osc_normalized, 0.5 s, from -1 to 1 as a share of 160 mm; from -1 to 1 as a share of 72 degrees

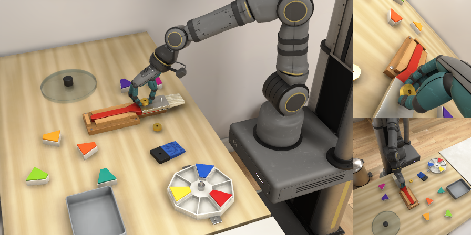R 432 -151 46, -2 1 -100, 99 -14 -2, 17, tips 12 25 104, 17 54 106, 3 55 105. Base. Camera 716 878 843, -27 -73 -63, -94 35 0

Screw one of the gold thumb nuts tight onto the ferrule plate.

[0.006, 0.000, 0.005, 0.001, -0.001, -0.510, 0.95, 0.000, 0.000, 0.000, 0.000, 0.000, 0.000, 0.000, 0.000, 0.000, 0.000, 0.000, 0.000]
